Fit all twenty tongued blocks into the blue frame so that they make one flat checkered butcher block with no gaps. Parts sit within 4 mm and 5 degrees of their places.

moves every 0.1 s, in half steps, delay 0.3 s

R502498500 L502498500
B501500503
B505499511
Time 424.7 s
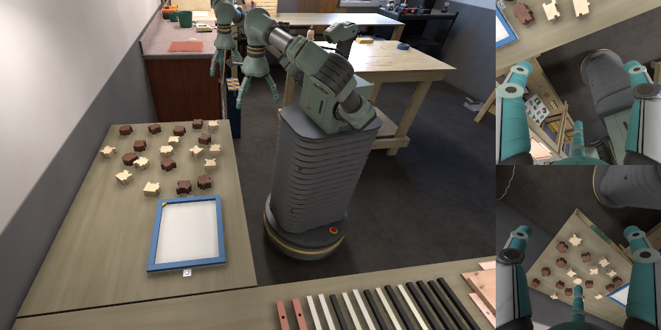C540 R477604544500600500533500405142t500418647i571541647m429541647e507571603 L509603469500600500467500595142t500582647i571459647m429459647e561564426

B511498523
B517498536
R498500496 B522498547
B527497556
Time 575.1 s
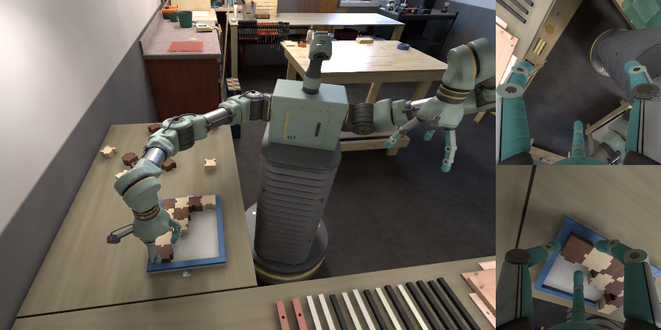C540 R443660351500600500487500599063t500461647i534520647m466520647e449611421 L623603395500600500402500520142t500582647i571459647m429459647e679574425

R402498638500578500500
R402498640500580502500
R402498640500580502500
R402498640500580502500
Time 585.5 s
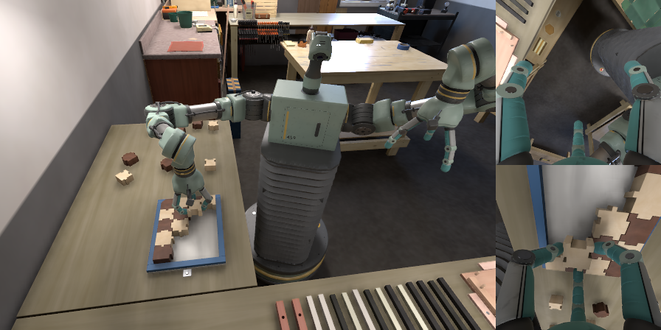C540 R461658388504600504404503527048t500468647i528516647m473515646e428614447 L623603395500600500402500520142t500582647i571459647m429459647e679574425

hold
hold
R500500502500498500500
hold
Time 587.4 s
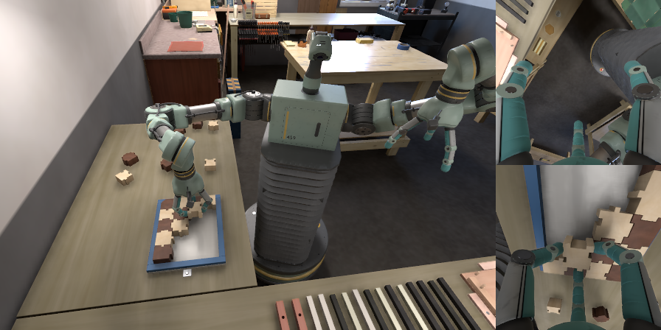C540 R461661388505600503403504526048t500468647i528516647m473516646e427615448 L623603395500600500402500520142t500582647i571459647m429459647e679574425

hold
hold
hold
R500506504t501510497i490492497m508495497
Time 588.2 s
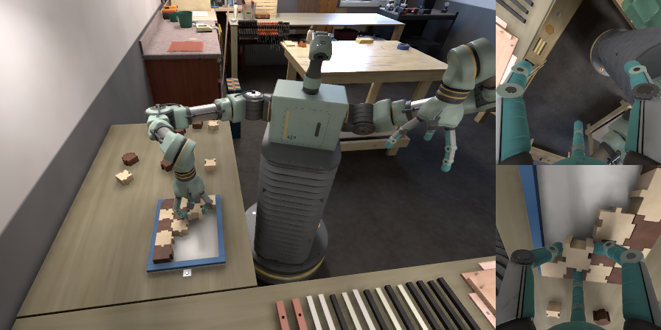C540 R460663388504600502404504527048t500467647i528516645m473515646e427617449 L623603395500600500402500520142t500582647i571459647m429459647e679574425

R500484502498500506500t500497500i504502501m497502500
R502474500495500508500t500495500i505503501m495503500
R502468496493500508500t500497499i503502500m496503500
R501474478i502501500
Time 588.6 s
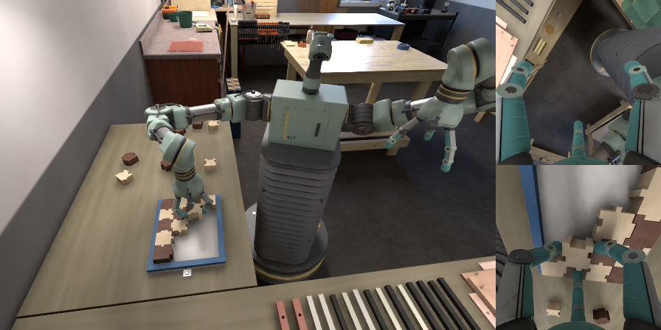C540 R460662388504600503404503527055t500463647i530517646m470516646e427616448 L623603395500600500402500520142t500582647i571459647m429459647e679574425

R501484462i501501500
R501494456
R500500464
R501502478
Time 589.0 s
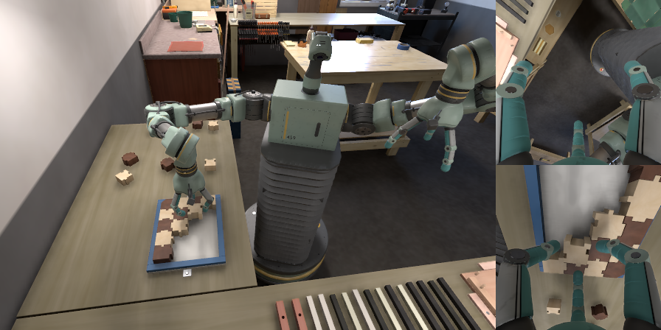C540 R460658386500600500404500527063t500460646i534519646m466519647e428613448 L623603395500600500402500520142t500582647i571459647m429459647e679574425

R501506492
R500512502
R500520506
R498528506
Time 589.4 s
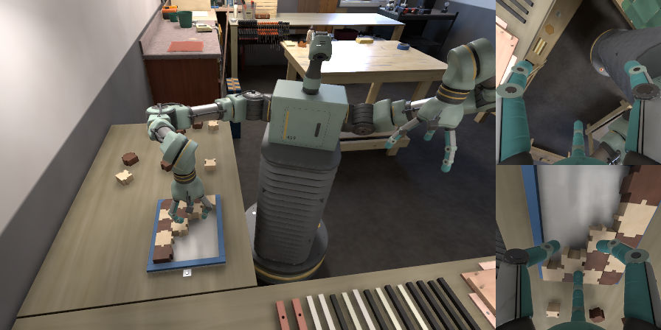C540 R461658380500600500404500527064t500460646i534520646m465520646e430613443 L623603395500600500402500520142t500582647i571459647m429459647e679574425

R498534504
R498530504
R500524504m499501501
Ri500500501
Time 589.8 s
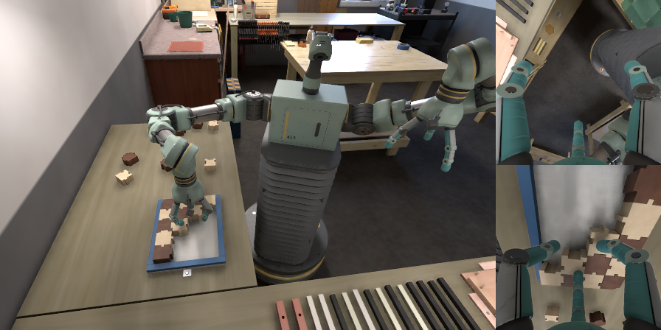C540 R460662380500600500404500526063t500460646i534520646m466519646e430614443 L623603395500600500402500520142t500582647i571459647m429459647e679574425

hold
R498522502
Ri499500502m498501503
hold
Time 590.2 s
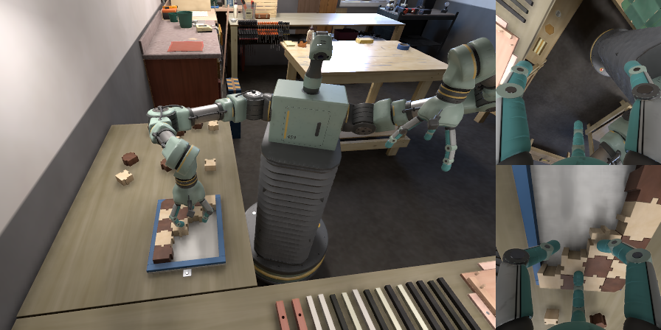C540 R460663380499600499404499527064t500460646i535520646m467520645e430616443 L624603396500600500402500520142t500582647i571459647m429459647e679574425

hold
R498506504t500501500i498499500m501499501
R498492504t500505499i493496499m506496499
R495476508500502498500t500510498i488493497m512493497
R493464518500504498500t500500501i500500501m499501501
R481460543498512500500
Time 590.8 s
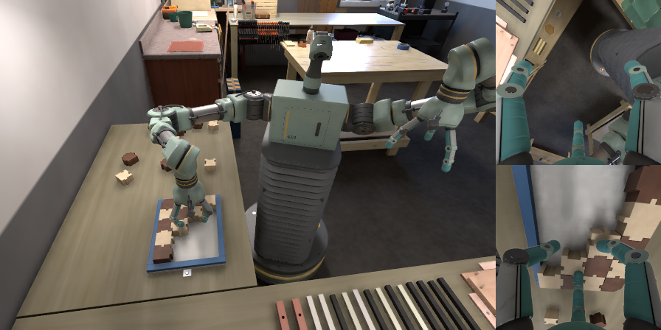C540 R460663380499600500404499527063t500460646i535520646m466519646e430615442 L623603395500600500402500520142t500582647i571459647m429459647e679574425

R469470570498520500500
R451482603500532500500t500498500i503502500
R437492628500540498500t500499500
R428496643500546498500
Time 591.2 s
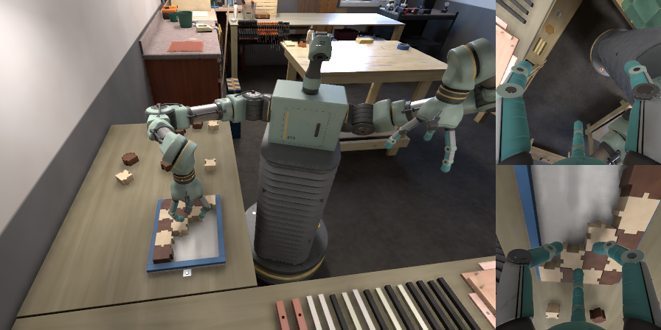C540 R459659382500600500404500529056t500463646i531518646m469518646e429613445 L623603395500600500402500520142t500582647i571459647m429459647e679574425

R426498651500548500500
R425498653502548500500
R427498653502548500500
R427498653502548500500
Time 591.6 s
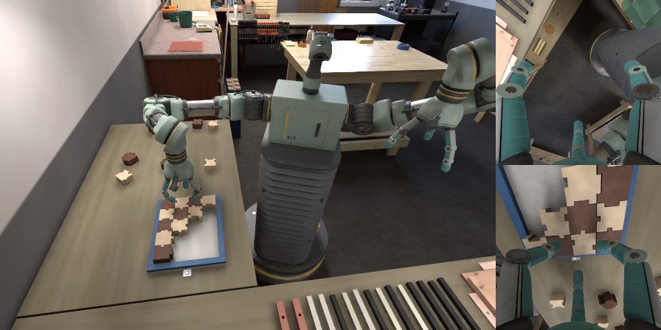C540 R449657402500600499413500548061t500461647i533519646m466519647e421614464 L623603395500600500402500520142t500582647i571459647m429459647e679574425

R427498653500548500500
R425498653502548500500
R425498653502548500500
R428498651502550500500e544510647 Le498500498
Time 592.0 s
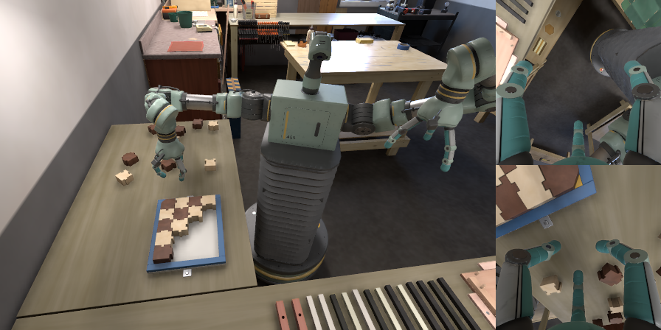C540 R436657428500600499430500571062t500461647i534519646m466519647e417618493 L623603395500600500402500520142t500582647i571459647m429459647e679574425

R428498651500550500500e556494646 Le498500498
R427498653502548502500e565482637
R425496653502548502500e572472627
R425496653502548502500e571478609
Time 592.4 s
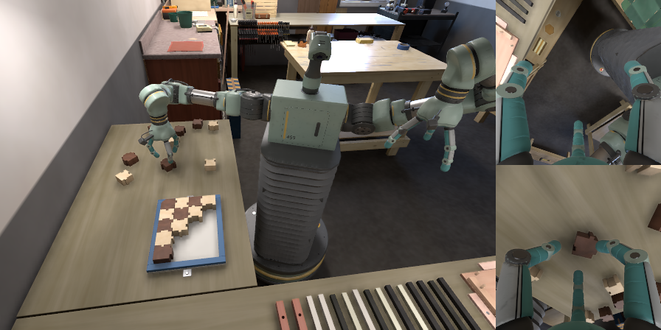C540 R423657454500600500453501588062t500461647i534519646m466519647e422622520 L623603395500600500402500520142t500582647i571459647m429459647e679574425

R426496651500548500500
R426496651500548500500
R428498651500548500500
R430504644502546502500e545492547
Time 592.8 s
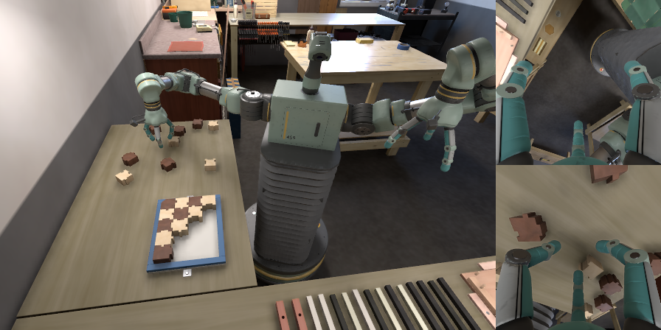C540 R410657480500600500480500598062t500461647i534519646m466519647e433619543 L623603395500600500402500520142t500582647i571459647m429459647e679574425

R439510632502542502500e534500534
R451518603502532502500
R467524574500522502500
R481522541500512500500
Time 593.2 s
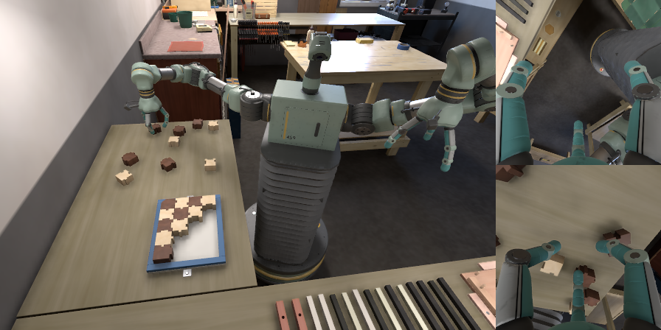C540 R397657505501600500509500600062t500461647i534519646m466519647e443616555 L623603395500600500402500520142t500582647i571459647m429459647e679574425

R493514520
hold
R502500502
hold
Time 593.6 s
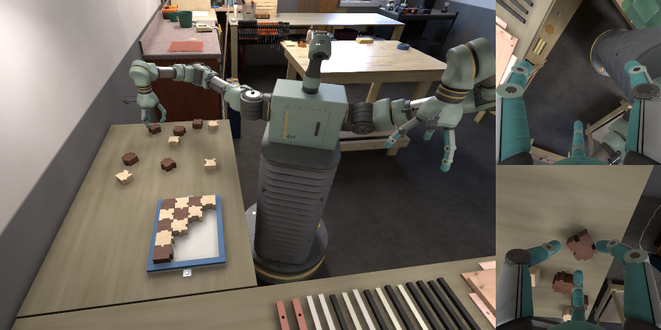C540 R390661519500600500524500597062t500461647i534519646m466519647e447618558 L623603395500600500402500520142t500582647i571459647m429459647e679574424

hold
hold
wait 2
R504496500
hold
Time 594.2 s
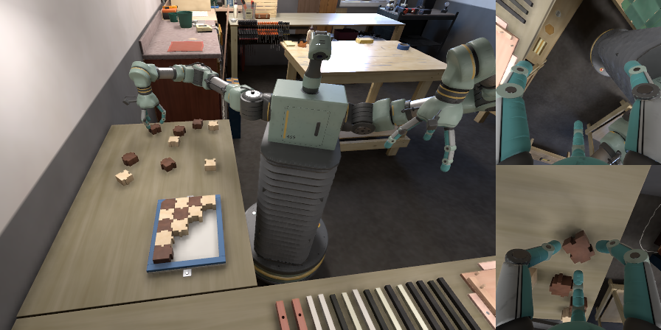C540 R390662520500600500525500597062t500461647i534519646m466519647e447618558 L623603395500600500402500520142t500582647i571459647m429459647e679574424

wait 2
R502502502500502502500
R502508502
R502520502
R502528500500502500500
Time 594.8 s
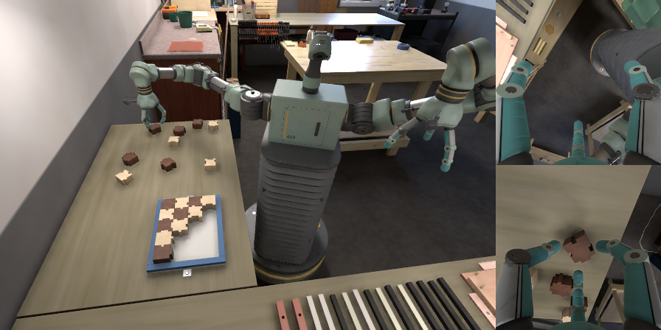C540 R390662520500600500525500597062t500461647i534519646m466519647e447618558 L623603395500600500402500520142t500582647i571459647m429459647e679574424

R502526500
R502518500
R502508502
R502502502
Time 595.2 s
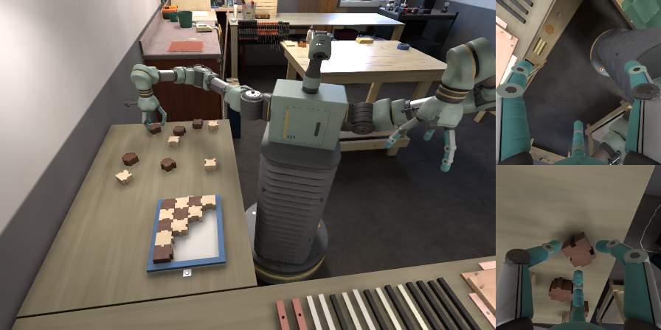C540 R390665520500600500526500597062t500461647i534519646m466519647e447620559 L623603395500600500402500520142t500582647i571459647m429459647e679574424

hold
Rt500504500i497498500m504498500
Rt500512500i490494500m511494500
Rt500512500i490494500m511494500
Rt500509500i490494500
